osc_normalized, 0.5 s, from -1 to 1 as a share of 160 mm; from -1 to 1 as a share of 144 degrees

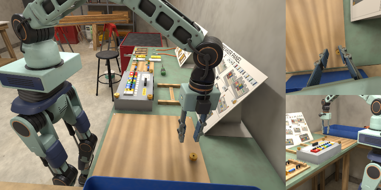R 651 -154 80, -1 0 -100, 96 28 -1, 39. Base. Camera 580 -583 486, -17 83 -53, 98 21 1

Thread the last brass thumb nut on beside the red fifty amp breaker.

[0.108, -0.141, -0.138, 0.000, 0.001, 0.050, 0.44, 0.000, 0.000, 0.000]
